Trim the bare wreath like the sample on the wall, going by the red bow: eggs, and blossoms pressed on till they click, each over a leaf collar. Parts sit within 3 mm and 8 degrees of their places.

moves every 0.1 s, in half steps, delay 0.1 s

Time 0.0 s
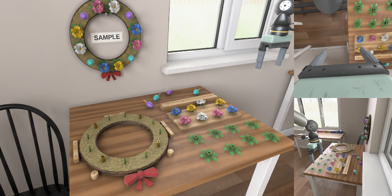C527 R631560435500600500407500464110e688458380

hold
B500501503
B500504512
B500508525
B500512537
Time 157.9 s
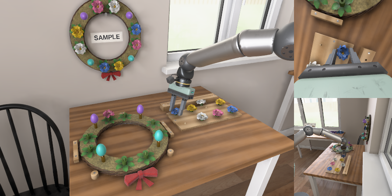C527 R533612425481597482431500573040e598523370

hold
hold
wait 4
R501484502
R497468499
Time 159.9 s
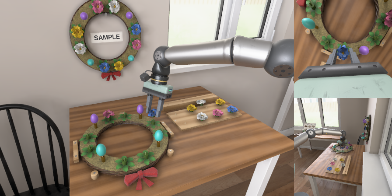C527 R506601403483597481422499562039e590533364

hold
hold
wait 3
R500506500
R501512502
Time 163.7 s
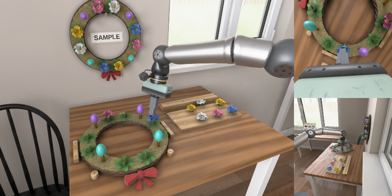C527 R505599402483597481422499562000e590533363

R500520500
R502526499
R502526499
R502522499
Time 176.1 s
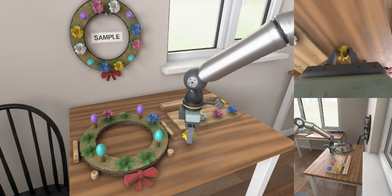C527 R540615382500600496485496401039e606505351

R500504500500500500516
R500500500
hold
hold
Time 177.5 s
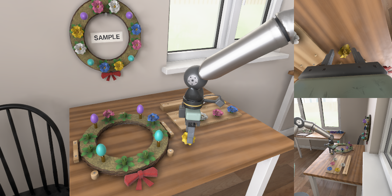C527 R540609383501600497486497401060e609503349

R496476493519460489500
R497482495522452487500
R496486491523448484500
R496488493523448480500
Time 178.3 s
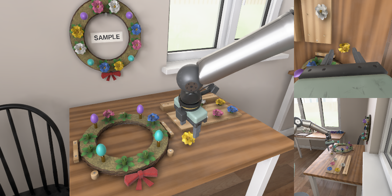C527 R538602380516593533557518420060e605505336

R496492493517454467500
R496492493516456465500
R496494493515460466500
R497500495514466469500
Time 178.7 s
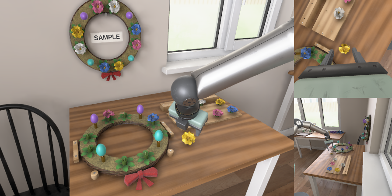C527 R537600378524582551585508447060e601509331

R498512501508478480500
R503524505503492492500
R503518505
R501508502
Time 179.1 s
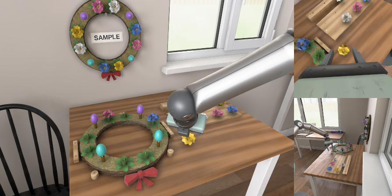C527 R538603379527577559591499459060e599512330

hold
hold
hold
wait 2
R502514504
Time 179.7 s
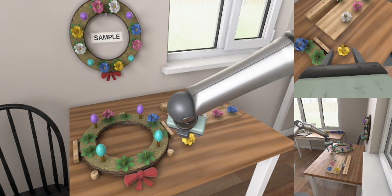C527 R538603379526577558591500459060e599512330

R504528509
R506536513
R506534513
R505530511
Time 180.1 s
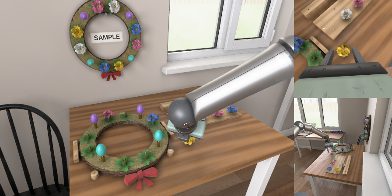C527 R539610381527577559591500459060e597515331

R504526507
R502514504
hold
hold
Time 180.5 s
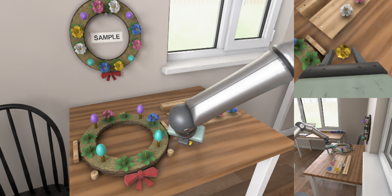C527 R539613382527577559591500459060e596516331

R500500500500498500478
hold
hold
hold
hold
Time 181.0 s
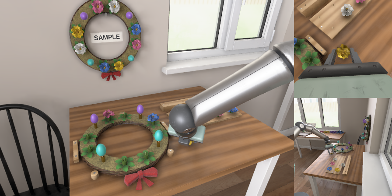C527 R539613382526577559592500460042e596516331

hold
hold
hold
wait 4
R500484500
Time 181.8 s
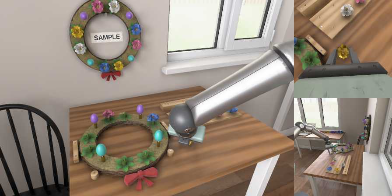C527 R539613382526577559592500460039e596516331

R500464500
R497448499
R493440495498500501500
R477426485492502506500
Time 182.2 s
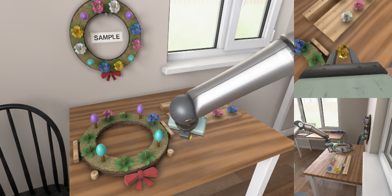C527 R539605382526577559592500460039e598513331

R458416474484506512500
R438424459474510519500
R422444449465514524500
R412468443457516526500
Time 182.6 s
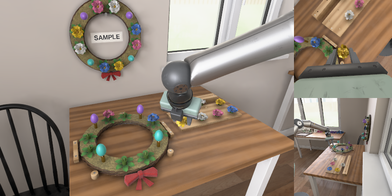C527 R528588375519587545589504455039e602508335

R408490440455518526500
R408514440455518526500
R411534441456518524500
R429552455468512516500
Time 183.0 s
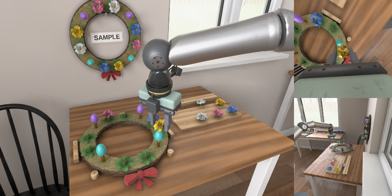C527 R506588360503600508580503440039e593520345

R449564469480508510500
R474558484
R491542495
R499522498
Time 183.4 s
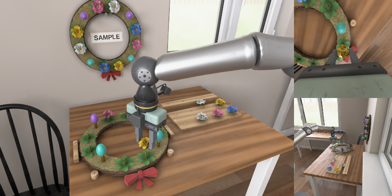C527 R499599356499600499578501438039e589528346

hold
hold
hold
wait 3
R498506501
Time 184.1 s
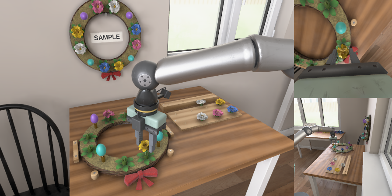C527 R499600356498600499578501438039e589528346

R499512503
R499516503
R498516501
R500516500
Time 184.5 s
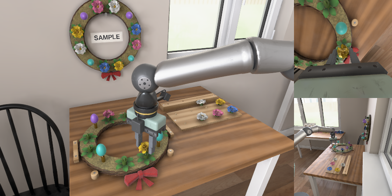C527 R498603356498600499578501438039e588530347

R500514500
R500512500
hold
hold
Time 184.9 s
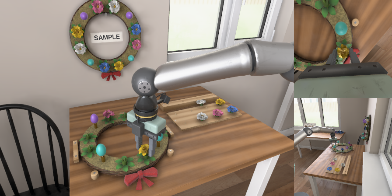C527 R499605356498600499578501438039e588530347

hold
hold
R500500500498500501519
hold
R500500500500500500500
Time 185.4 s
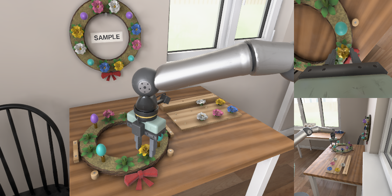C527 R499605356498600499578501438058e588530347

hold
R499492498
R499478498
R499470498
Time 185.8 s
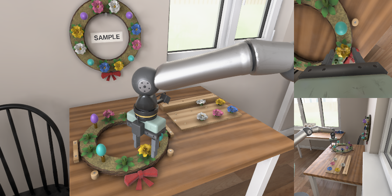C527 R499604356498600499578501438058e588530347

R502470499
R502480499
R500490500
hold
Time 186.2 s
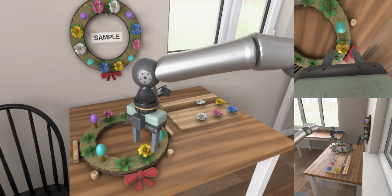C527 R499599356498600499578501438058e589528346

hold
R500500500500500500460
R500500500500500500460
R500500500500500500460
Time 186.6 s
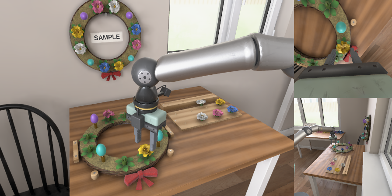C527 R499599356498600499578501438031e589528347

R500500500500500500482
hold
hold
R500504500
R500510500
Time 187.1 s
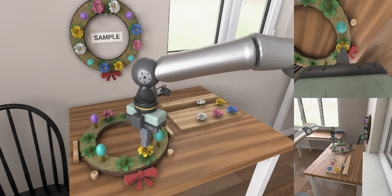C527 R499599356498600499578501438000e589528347

R500514500
R500516500
R500518500
R500524500
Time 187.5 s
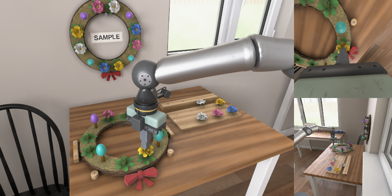C527 R499600356498600499578501438000e589529347

R501528502e496508493
hold
R503518501
R503506501
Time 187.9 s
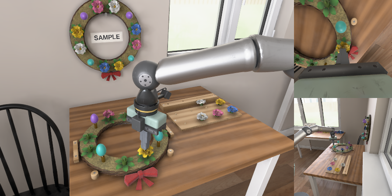C527 R498600356497600498578501438000e589528346

R503494501
R503482501
R500478500
hold
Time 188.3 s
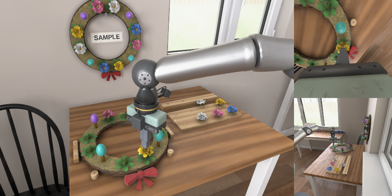C527 R499599356498600499578501438000e589528346

hold
hold
hold
R505480506500500500540
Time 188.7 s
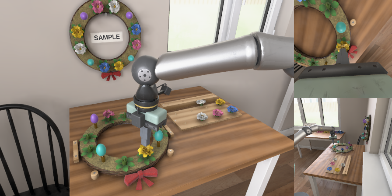C527 R499597356498600499578501438000e589528346

R516462514500504500540
R541454533500514500540
R563458552500526500523
R578464564499534498500
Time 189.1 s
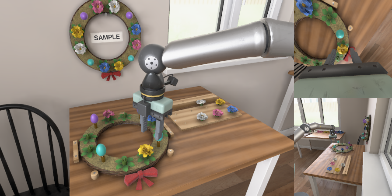C527 R505590361498600499573501432059e593521347

R584474568499540498500
R586484571499542498500
R586486571499542498500
R585492574501544497500
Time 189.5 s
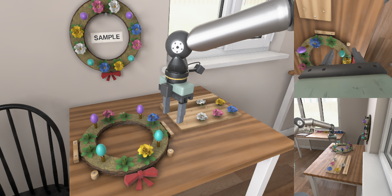C527 R526584378498600499546500411060e610502351

R586496571501544497500
R586498571499542498500
R587500573499542498500
R586504571500542500500e538476506
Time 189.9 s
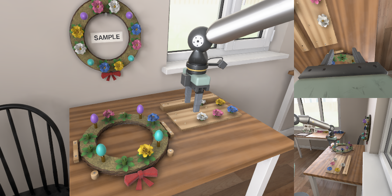C527 R543584392499600499518500402060e618496353

R586508571502542499500e532480507
R586512571501542497500e529484513
R584518572499540498500e524488517
R583524569500538500500
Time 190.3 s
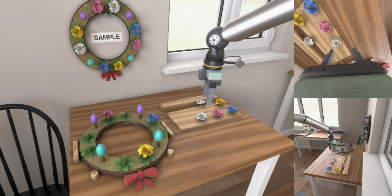C527 R562586408499600500486500401060e626491355

R581532565502534499500
R567542554501524497500
R547550542499512498500
R527546523500504500500
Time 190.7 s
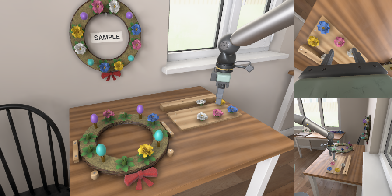C527 R579595421500600500464500407060e629491361

R510536506
R499520498
hold
R500500500
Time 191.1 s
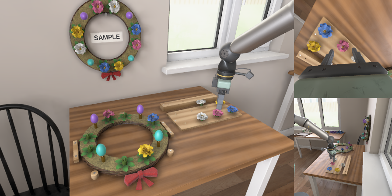C527 R580600422500600500464500407060e627492363

hold
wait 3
R500516500
R502532499
R502538499
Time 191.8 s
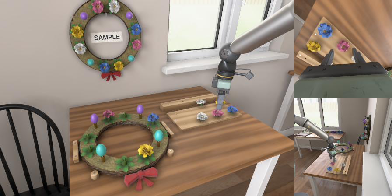C527 R580603422500600500464500407060e626493364

R500536500
R500534500
R500528500
R500516500
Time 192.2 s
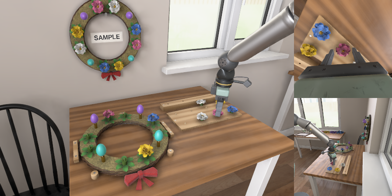C527 R581610422500600500464500407060e624495366

hold
hold
R500498500500500500479
hold
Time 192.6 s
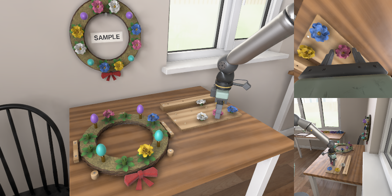C527 R581612422500600500464500407060e623496366

hold
hold
hold
hold
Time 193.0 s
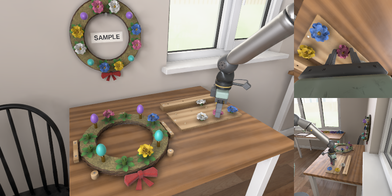C527 R581612422500600500464500407041e623496366

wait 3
R500500500500500500497
R500500500500500500496
R500500500500500500509
hold
hold
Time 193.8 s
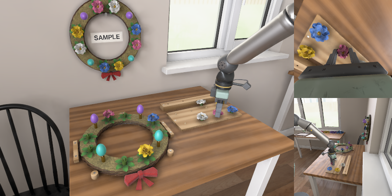C527 R581612422500600500464500407039e623496366

hold
hold
R500484500
R497466499
R486456494
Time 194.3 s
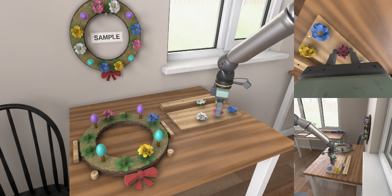C527 R580608422500600500464500407039e625495365

R470454484
R442458468
R418464455500498500500
R404474449
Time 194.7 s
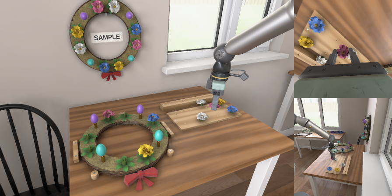C527 R571600417500600500464500407039e625493362

R401480448500498500500
R399486447498498501500
R398490445498498501500
R400494446500498500500
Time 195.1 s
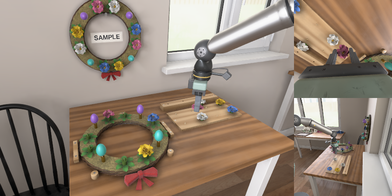C527 R549595406500600499466499406039e616498358

R400498446500498500500
R399502447498498501500
R400506446
R412510452501498502500
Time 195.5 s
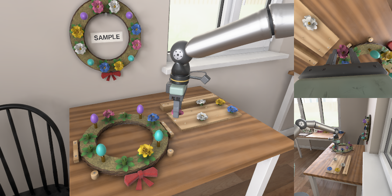C527 R524595393500600499467499406039e601511355

R427516460
R455524477
R480528490
R494518496
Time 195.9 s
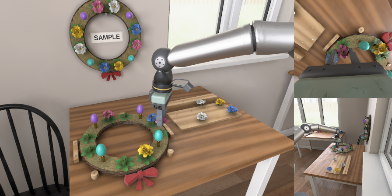C527 R513599387500600499468500405039e595520354

R497506499
hold
hold
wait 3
R500506500
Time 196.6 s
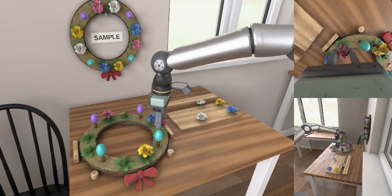C527 R513601387500600499468499405039e594521354

R500512500
R500514500
R500514500
R500514500
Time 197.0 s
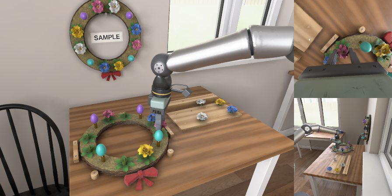C527 R513603387500600499468499405039e594522354

R500514500
R500510500
hold
hold
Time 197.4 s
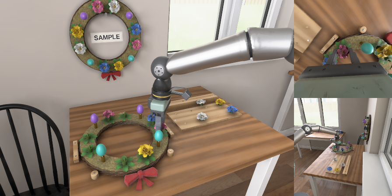C527 R513605387500600499468499405039e593522354

hold
hold
R500500500500500500519
hold
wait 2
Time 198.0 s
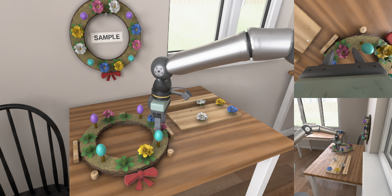C527 R513605387500600499468499405058e593522354

R500492500
R500478500
R501468502
R501470502e502494495
